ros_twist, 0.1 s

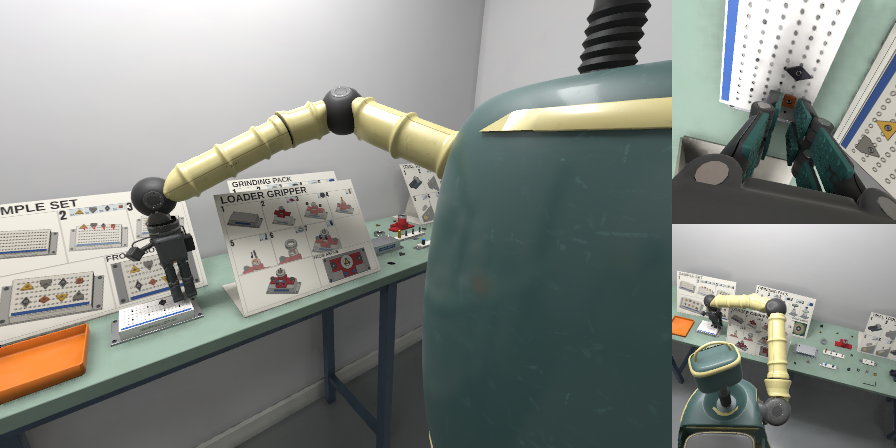R 748 178 928, -3 -9 -100, 97 -24 -1, 17. Base. Camera 35 418 1276, 64 -72 -28, -75 -66 -2

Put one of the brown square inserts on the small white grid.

twist: {linear: {x: -0.030, y: 0.011, z: 0.061}, angular: {x: 0.00, y: 0.00, z: 0.00}}
gripper: {position: 0.028}
cmd_vel: {linear: {x: 0.000, y: 0.000}, angular: {z: 0.00}}
